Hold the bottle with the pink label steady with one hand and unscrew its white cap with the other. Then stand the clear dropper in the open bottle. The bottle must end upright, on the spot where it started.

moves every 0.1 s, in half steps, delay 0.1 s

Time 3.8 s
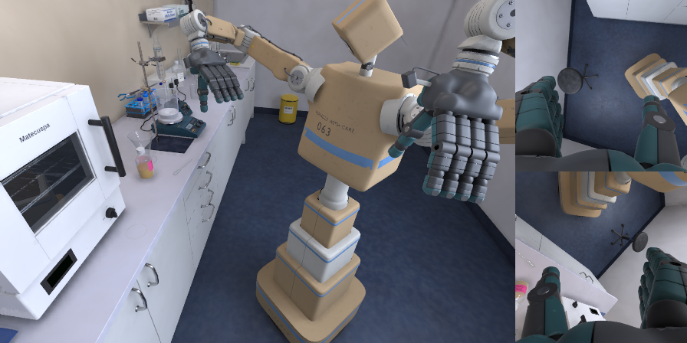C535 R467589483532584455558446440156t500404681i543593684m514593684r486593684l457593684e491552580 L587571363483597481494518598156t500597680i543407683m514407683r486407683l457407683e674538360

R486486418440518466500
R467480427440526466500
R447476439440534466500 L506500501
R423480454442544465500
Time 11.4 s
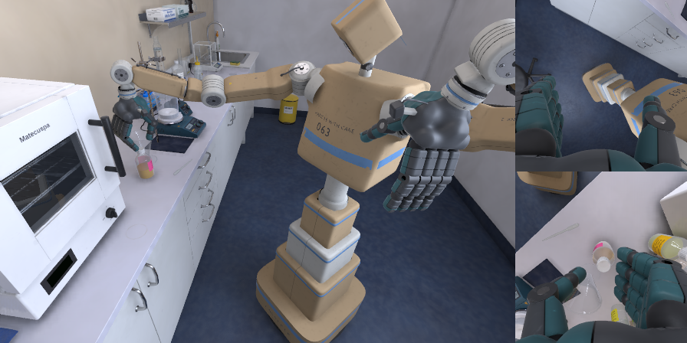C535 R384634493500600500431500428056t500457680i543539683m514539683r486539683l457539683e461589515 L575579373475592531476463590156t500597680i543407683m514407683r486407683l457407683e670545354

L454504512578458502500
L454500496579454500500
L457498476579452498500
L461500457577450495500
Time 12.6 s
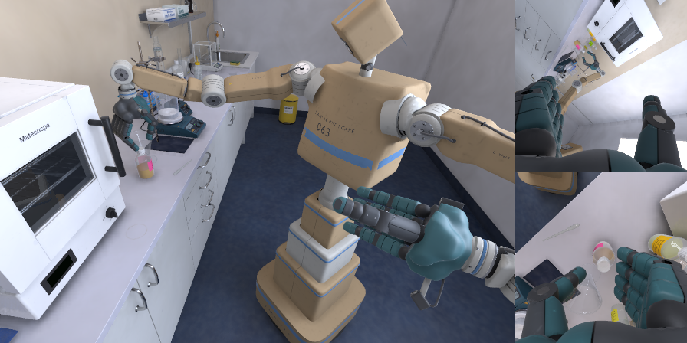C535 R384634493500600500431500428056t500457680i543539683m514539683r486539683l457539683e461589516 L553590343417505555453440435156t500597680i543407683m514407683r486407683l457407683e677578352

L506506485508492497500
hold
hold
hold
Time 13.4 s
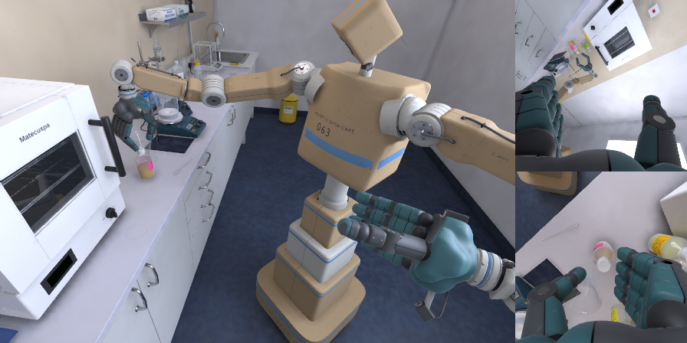C535 R384634493500600500431500428056t500457680i543539683m514539683r486539683l457539683e461589515 L553591339414503551456445429156t500597680i543407683m514407683r486407683l457407683e678580353

L511492509
hold
hold
hold
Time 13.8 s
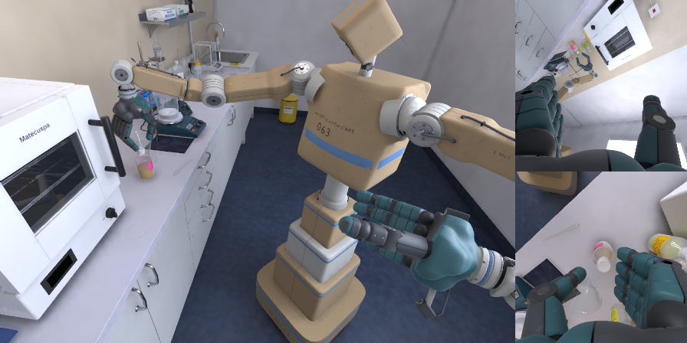C535 R384634493500600500431500428056t500457680i543539683m514539683r486539683l457539683e461589516 L553591340414503551456445429156t500597680i543407683m514407683r486407683l457407683e679577353

hold
R504502502t500504500i500495500m500495500r500495500l500495500
R504508502
R502516502t500505500
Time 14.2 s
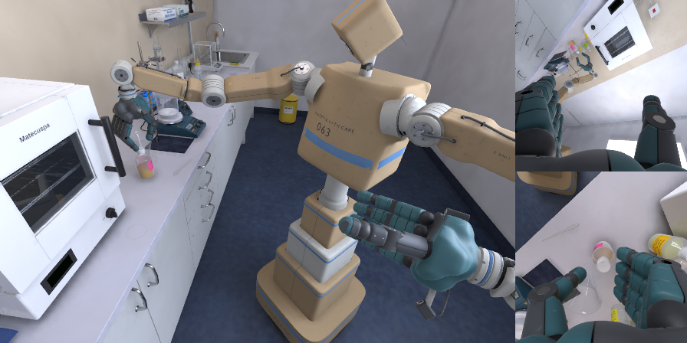C535 R384635493500600500431500428053t500459680i543537683m514537683r486537683l457537683e461589515 L553591340414503551456445429156t500597680i543407683m514407683r486407683l457407683e679578353

R502522502t500504500i500497500m500497500r500497500l500497500
R502528502i500499500m500499500r500499500l500499500
R502530502t500512497i500495499m500495499r500495499l500495499
R502526502t500501500i500499500m500499500r500499500l500499500
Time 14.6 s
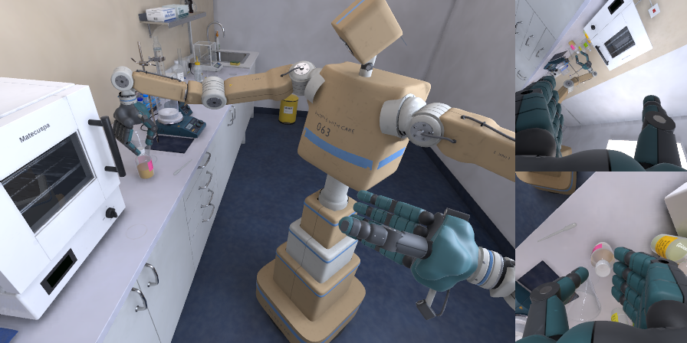C535 R383641493500600500431500428045t500463680i543534683m514534683r486534683l457534683e462591515 L553591340414503551456445429156t500597680i543407683m514407683r486407683l457407683e679578353

R503520504t500509498i500496499m500496499r500496499l500496499
R506512503t500497502i500501501m500501501r500501501l500501501
R506506503
R504502502
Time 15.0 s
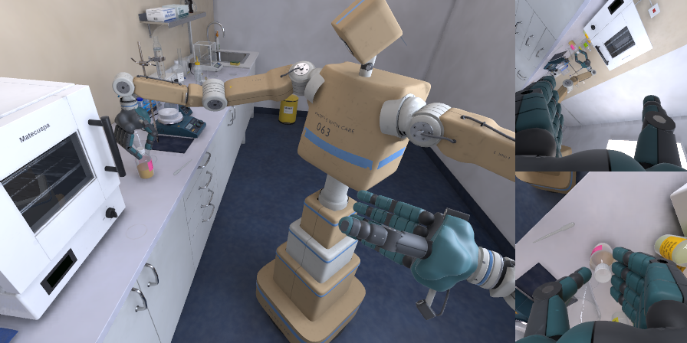C535 R383645493500600500431500428039t500467680i543532683m514532683r486532683l457532683e462593515 L553591340414503551456445429156t500597680i543407683m514407683r486407683l457407683e679577353

Rt500498500
Rt500499500
hold
R506496501t500503500i500497500m500497500r500497500l500497500 L505496505502498500500t500497500i500503500m500503500r500503500l500503500
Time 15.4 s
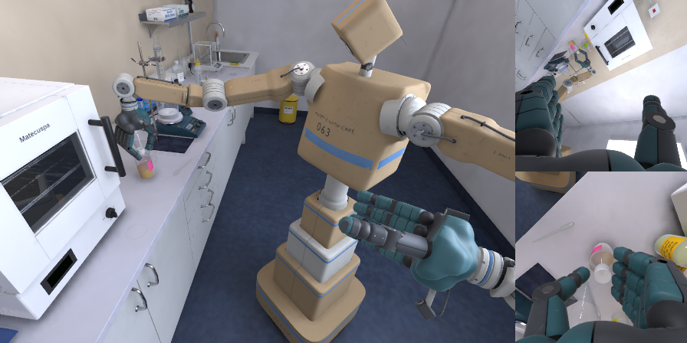C535 R383646493500600500431500428042t500465680i543533684m514533684r486533684l457533684e462593515 L553591340414503551456445429156t500597680i543407683m514407683r486407683l457407683e679578353

Rt500509500i500491500m500491500r500491500l500491500 L504498502508494501500t500491500i500508500m500508500r500508500l500508500
Rt500512500i500487500m500487500r500487500l500487500 L498502498518490500500t500488500i500512500m500512500r500512500l500512500
Rt500512500i500487500m500487500r500487500l500487500 L491508493534480502500t500489500i500511500m500511500r500511500l500511500
Rt500502499i500499499m500499499r500499499l500499499 L483512488548472502500t500490500i500511500m500511500r500511500l500511500
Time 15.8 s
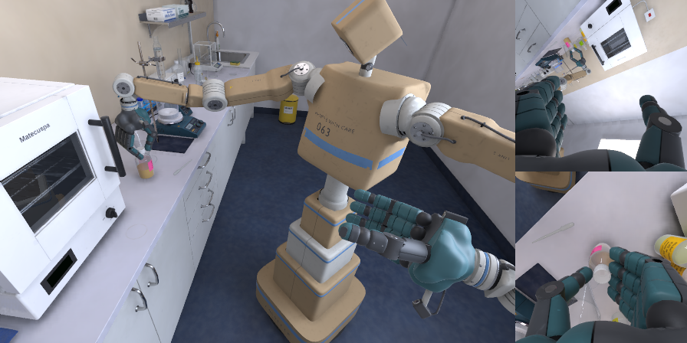C535 R383646493500600500431500428026t500472681i543523684m514523684r486523684l457523684e462593515 L552592339411498546461452421145t500587681i543417684m514417684r486417684l457417684e679579354

Rt500510496i500499498m500499498r500499498l500499498 L478516483560466501500t500490500i500511500m500511500r500511500l500511500
Rt500520491i500494497m500495497r500495497l500494497 L476520483566464502500t500490500i500511500m500511500r500511500l500511500
Rt500525488i500490496m500490496r500490496l500490496 L474520483566464504500t500491499i500511500m500511500r500511500l500511500
R504494502 L474518481566466504500t500491499i500504500m500504500r500504500l500504500
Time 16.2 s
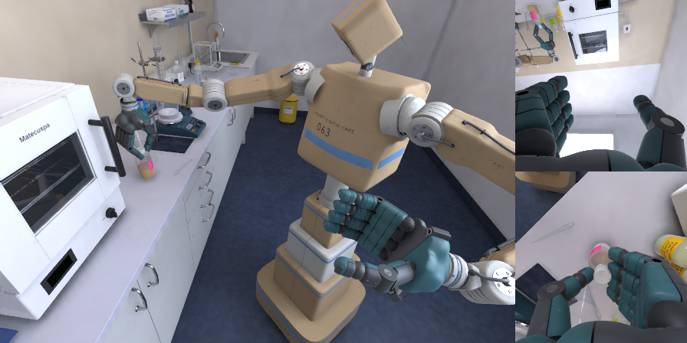C535 R383646493500600500431500428022t500475679i543523683m514523683r486523683l457523683e462594515 L546596334403481517484493401120t500576681i543430684m514430684r486430684l457430684e683591358

R506488503t500524490i500488496m500487496r500487496l500488496 L472520482566470502500t500491499i500504500m500504500r500504500l500504500
R506482501500502500500m500486495 L468522484566474500500t500497500i500504500m500504500r500504500l500504500
R507476495496506500500i500487496r500486495l500487496 L463524487566478500500t500496500
R510472487492512501500 L459528491567484498500t500493500
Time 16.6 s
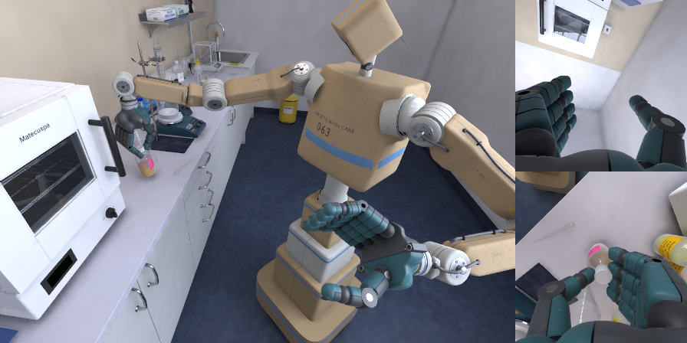C535 R383644493500600500430500428021t500477678i543523683m514523683r486523683l457523683e462593515 L538602329404478484505542409107t500569681i543436684m514436684r486436684l457436684e681614366

R515472474488520501500 L460526499559492497500t500499500
R523480465486528500500 L465522508551500496500t500494500i500503500m500503500r500503500l500503500
R530486451482538502500 L462524513549504496500t500501500i500500499m500500499r500500499l500500499
R542492437476548499500 L455528519553508495500t500501500
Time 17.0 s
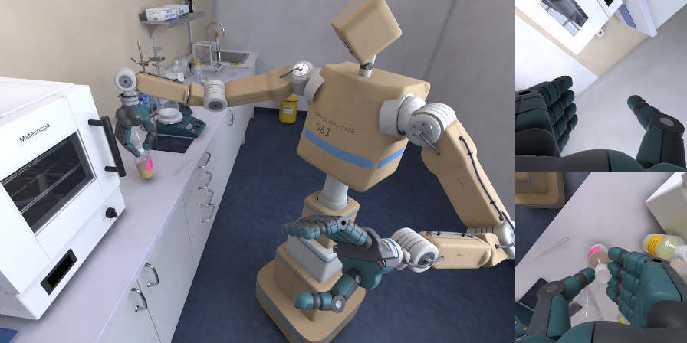C535 R386640486499600491419494442020t500476678i543523683m514523683r486523683l457523683e463595518 L527610328405488472510576436100t500565681i543438684m514438684r486438684l457438684e669634372

R553494428474556495500 L448534526555512493500i500499500m500499500r500499500l500499500
R564496423477558493500 L444538529555514493500
R570496420481558492500 L439540537558516491500
R575496417481558488500 L434544544562518488500
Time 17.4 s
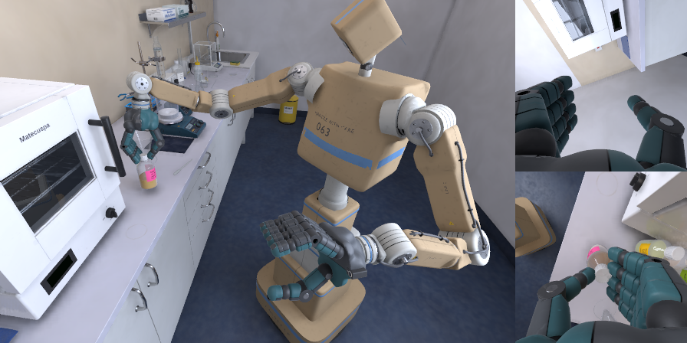C535 R397640470494597477402489481020t500476678i543523683m514523683r486523683l457523683e467606525 L515619334403503478509595472102t500566681i543437683m514437683r486437683l457437683e654645376

R577496415482558486500 L429548550566520486500
R577498415486556484500 L429550554568520486500
R575500415488552484500 L429550556568518486500
R574502410490548483500 L427550555566516486500
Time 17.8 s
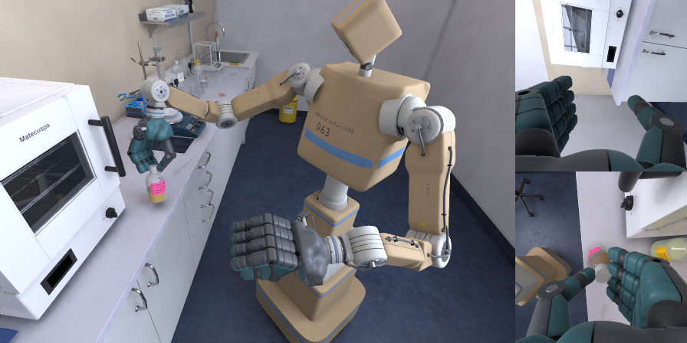C535 R413640452491595469403499525020t500476678i543523683m514523683r486523683l457523683e471617523 L498630345402518496517597519102t500566681i543437684m514437684r486437684l457437684e634653380

R570502410492544481500 L426548557566516484500
R564504407493542479500 L428548558566516484500
R554508404495540477500 L428548558565514482500
R545516401495540475500 L428548560565512482500
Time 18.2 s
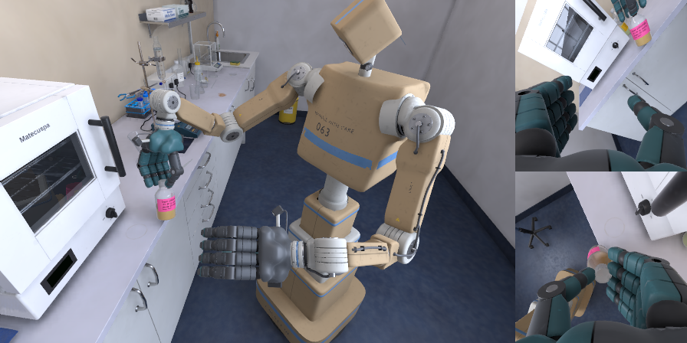C535 R427642432494594467418514555020t500476678i543523683m514523683r486523683l457523683e476625508 L481642359405524518530573561102t500566681i543437684m514437684r486437684l457437684e614655386

R532518401497542475500 L428546560565510482500
R522520404499548476500 L428548560565510480500
R515514411503552478500 L430544560561510479500
R512508423506554481500 L437540555555508481500
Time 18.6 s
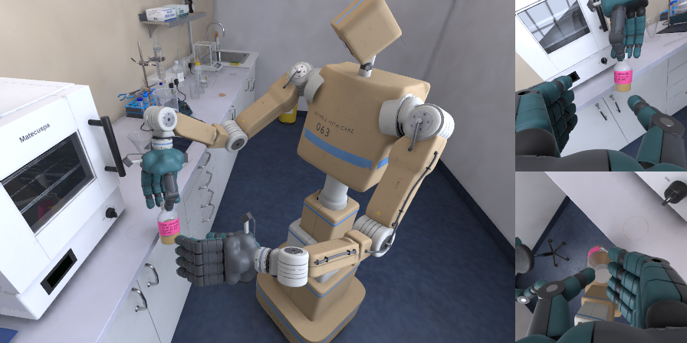C535 R433647411501595467446528579020t500476678i543523683m514523683r486523683l457523683e482625489 L465653373411523538544532584102t500566681i543437684m514437684r486437684l457437684e596653390

R508500435510556485500 L452532544544506483500
R507490444516556488500 L470522533530502490500
R509482457519556490500 L486510518517500494500
R512476467523556493500 L497502508506500497500
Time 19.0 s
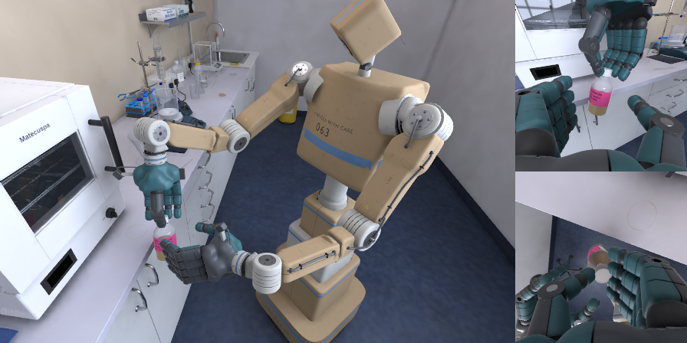C535 R434648397501597477487523597020t500476678i543523683m514523683r486523683l457523683e484616472 L455660382414519548549502587102t500566681i543437684m514437684r486437684l457437684e585648392

R513476477525552495500
R516472484523548497500
R515476492518538500500
R512480499514526502500t500522492m500486495r500486495
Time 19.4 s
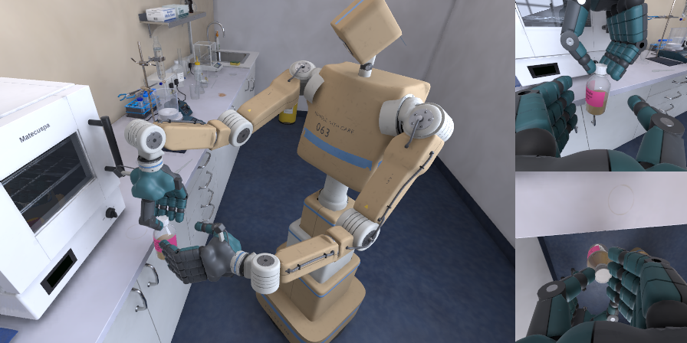C535 R436644391500600495526505596020t500476678i543523683m514523683r486523683l457523683e487601459 L455660382414519548549500587102t500566681i543437684m514437684r486437684l457437684e584648392

R510486503508514501500 L502496502
hold
hold
R505496507
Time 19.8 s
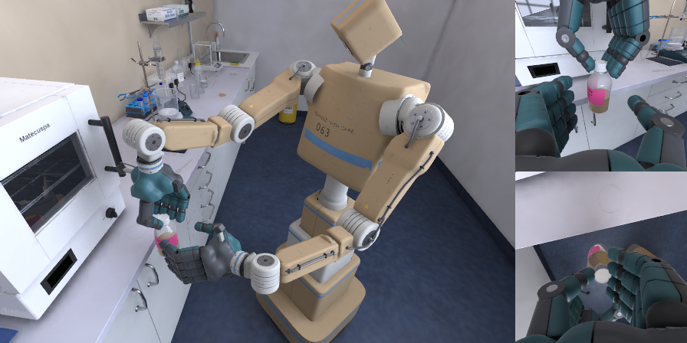C535 R437642391500600500535500594021t500476679i543522683m514522683r486522683l457522683e488595455 L455660382414519548549500587102t500566681i543437684m514437684r486437684l457437684e584648392

hold
hold
hold
hold
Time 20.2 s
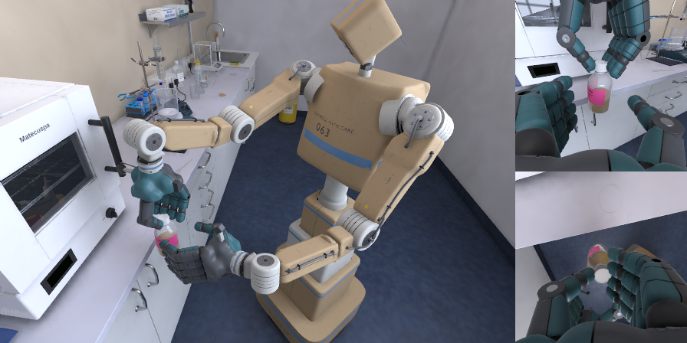C535 R437642391499600500534500594021t500476679i543522683m514522683r486522683l457522683e488595455 L455660382414519548549500587102t500566681i543437684m514437684r486437684l457437684e584648392

L500496500
hold
hold
hold
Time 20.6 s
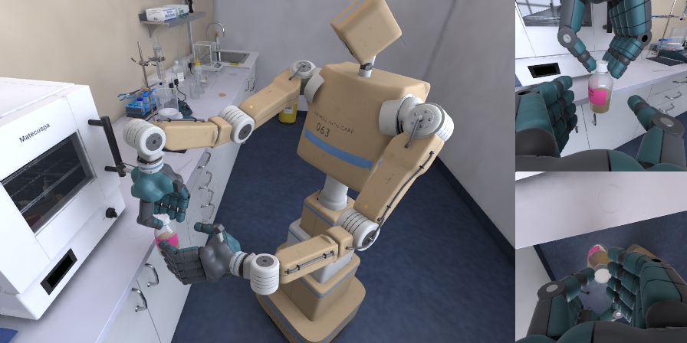C535 R437642391500600500534500594021t500476679i543522683m514522683r486522683l457522683e488595455 L454660382414519548549500587102t500566681i543437684m514437684r486437684l457437684e584647392

L495500507t500495500i500505500m500505500r500505500l500505500
L486506512t500490500i500511500m500511500r500511500l500511500
L473510519t500493500i500503500m500503500r500503500l500503500
L465514522t500499500i500501500m500501500r500501500l500501500
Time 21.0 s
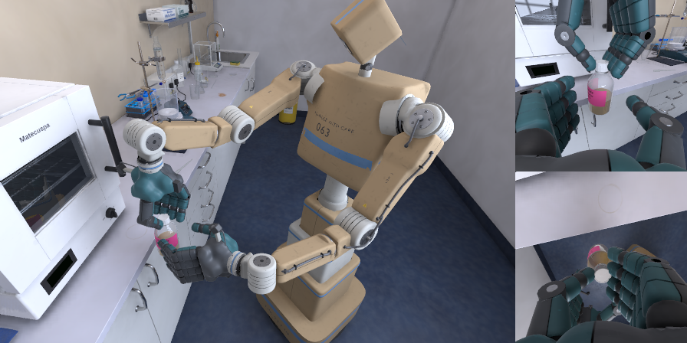C535 R437642391499600500534500594021t500476679i543522683m514522683r486522683l457522683e488595455 L452662383415519548549500587091t500561681i543444684m514444684r486444684l457444684e582647392

L459512525500500500500t500497500i500504500m500504500r500504500l500504500
L461510525t500492500i500504500m500504500r500504500l500504500
L467504522t500480498i500508500m500508500r500508500l500508500
L475498519t500498500i500502500m500502500r500502500l500502500
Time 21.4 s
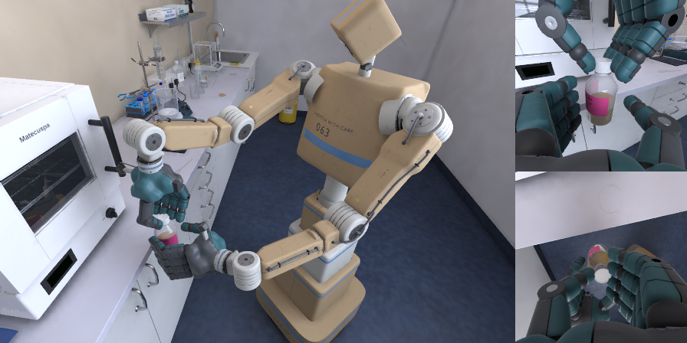C535 R436642391499600500534500594021t500476679i543522683m514522683r486522683l457522683e488595455 L443665388415519549550500587083t500556681i543446684m514446684r486446684l457446684e574642393

L486496512
L493494509t500506500
hold
hold
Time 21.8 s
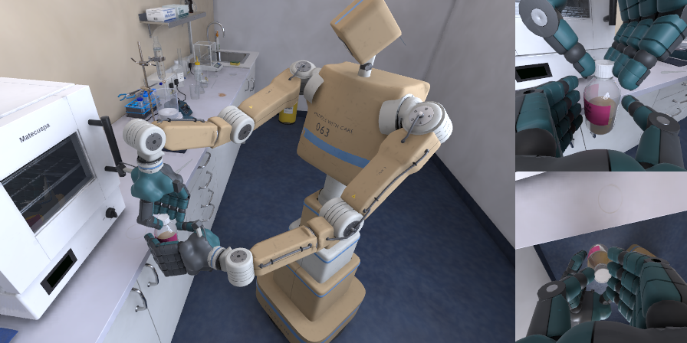C535 R437642391500600500534500594021t500476679i543522683m514522683r486522683l457522683e488596456 L439666390415519549550500587079t500554680i543448684m514448684r486448684l457448684e570640394

hold
L505496505t500497500i500503500m500503500r500503500l500503500
L505496507t500491500i500508500m500508500r500508500l500508500
L507496507t500488500i500512500m500512500r500512500l500512500
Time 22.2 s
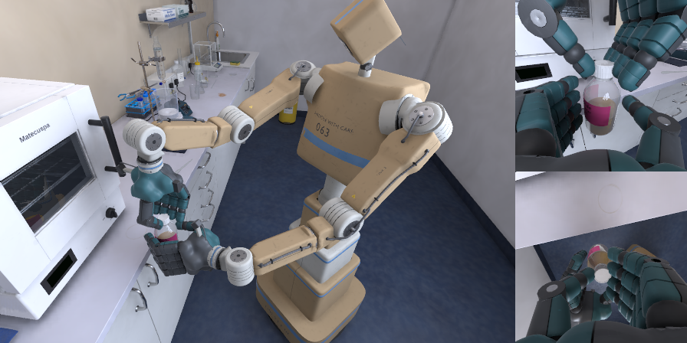C535 R436642391500600500534500594021t500476679i543522683m514522683r486522683l457522683e488596456 L439666390415519549549500587078t500554680i543450684m514450684r486450684l457450684e570640394

L507494507t500488500i500512500m500512500r500512500l500512500
Lt500488500i500511500m500511500r500511500l500499500
Lt500494499i500501499m500501499r500501499l500501499
Lt500483496i500505498m500505498r500505498l500505498
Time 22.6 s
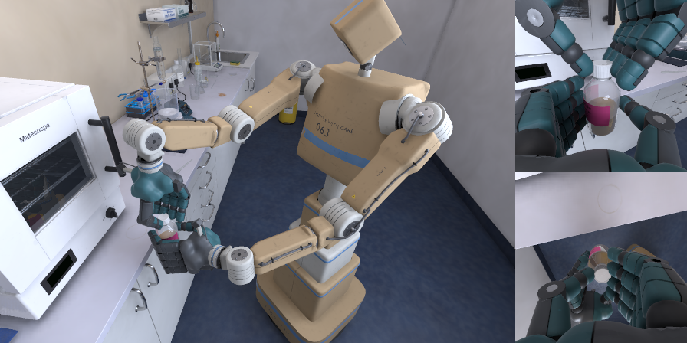C535 R437642391500600500534500594021t500475679i543522683m514522683r486522683l457522683e488595455 L439666391415519548549500587060t500545681i543459684m514459684r486459684l457459684e571640395

Lt500473492i500510497m500510497r500510497l500510497
Lt500473492i500511498m500512498r500512498l500512498
Lt500471492i500514498m500515498r500515498l500515498
hold
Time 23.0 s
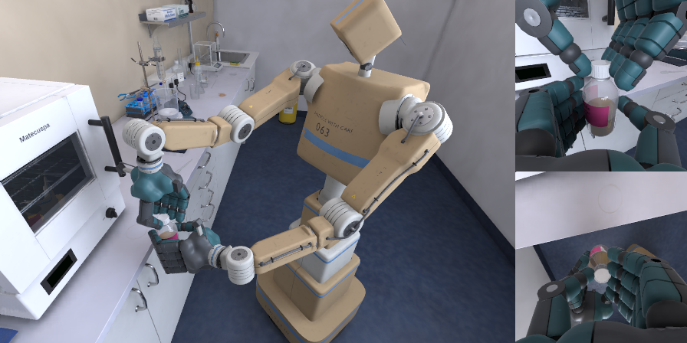C535 R437642391500600500534500594021t500475679i543522683m514522683r486522683l457521683e488595455 L439666391415519548549500587056t500541679i543459683m514459683r486459683l457459683e571640395

Lm500515497r500515497l500515497
hold
hold
hold
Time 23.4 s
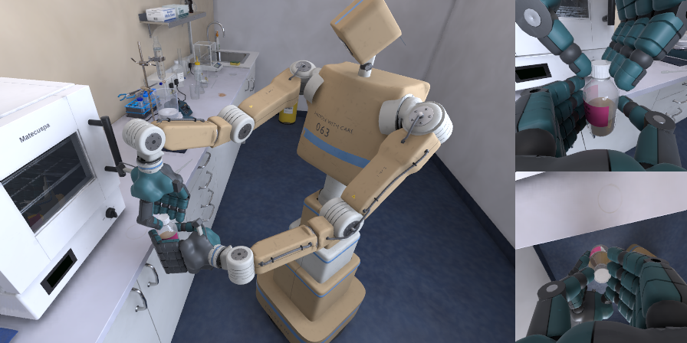C535 R437642391500600500535500594021t500475679i543521683m514522683r486521683l457521683e488595455 L439666391415519548549500587055t500542679i543460683m514460683r486460683l457460683e571640395

hold
R505496505500496500500
R505496505500492500500
R505496505498486500500
